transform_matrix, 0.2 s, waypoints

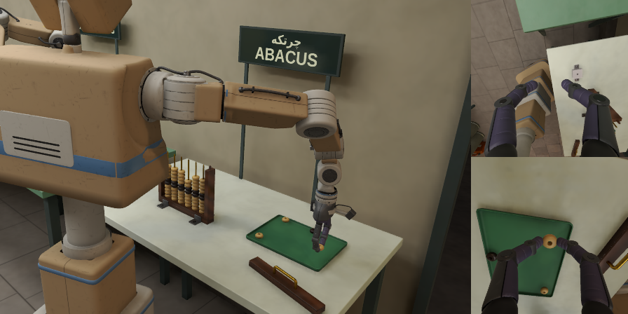R 315 -577 62, 0 -1 -100, -98 22 -1, 20, tips 0 -18 146, 0 19 147. L 359 327 284, 0 0 -100, 89 -45 0, 39, tips 0 28 146, 0 -28 147. Base. Camera -742 -667 712, 88 31 -35, 34 -94 4
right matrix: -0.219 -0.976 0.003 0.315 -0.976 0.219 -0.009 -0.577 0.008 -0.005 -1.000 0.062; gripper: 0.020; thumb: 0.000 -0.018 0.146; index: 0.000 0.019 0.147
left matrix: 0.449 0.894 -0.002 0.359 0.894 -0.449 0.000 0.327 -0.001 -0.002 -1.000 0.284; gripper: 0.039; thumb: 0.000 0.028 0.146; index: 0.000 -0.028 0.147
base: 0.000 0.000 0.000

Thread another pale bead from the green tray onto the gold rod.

right matrix: -0.218 -0.976 -0.001 0.325 -0.976 0.218 -0.006 -0.538 0.006 0.000 -1.000 0.101; gripper: 0.005; thumb: 0.000 -0.015 0.145; index: 0.000 0.013 0.145
left matrix: 0.449 0.894 -0.002 0.358 0.894 -0.449 -0.002 0.327 -0.002 -0.001 -1.000 0.284
